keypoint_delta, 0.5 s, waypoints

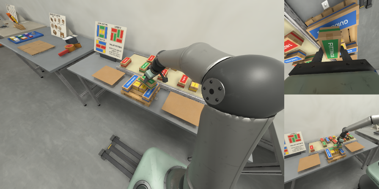R 44 454 506, -28 91 32, -75 0 -66, 55. Base. Camera 550, 0 78 63, 100 0 0

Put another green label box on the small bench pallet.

R418513462457500482502499467 B500500500
